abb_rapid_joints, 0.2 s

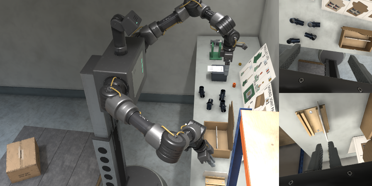R joints 84 37 -111 111 -53 -40 -30, 557 -233 128, 50 4 -87, -8 100 0, 14. L joints 124 24 -126 84 -72 33 146, 588 265 386, 0 0 -100, 0 -100 0, 110. Torso joints 892. Base. Camera 529 -1276 1394, -24 75 -62, 97 24 -7
T_ROB_R: MoveAbsJ [83.9,37.3,-111.2,110.7,-53.3,-40.3,-29.6], vmax, fine, tool0;
T_ROB_R: g_MoveTo 14.4;
T_ROB_L: MoveAbsJ [124.1,23.7,-126.2,84.5,-72.2,32.8,146.0], vmax, fine, tool0;
T_ROB_L: g_MoveTo 110.0;
Set_torso [892.2];
Set_base [0.0,0.0,0.0];

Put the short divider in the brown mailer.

T_ROB_R: MoveAbsJ [80.1,37.1,-111.8,107.3,-48.2,-41.7,-34.6], vmax, fine, tool0;
T_ROB_R: g_MoveTo 30.4;
T_ROB_L: MoveAbsJ [124.1,23.5,-126.3,84.3,-72.2,32.8,146.0], vmax, fine, tool0;
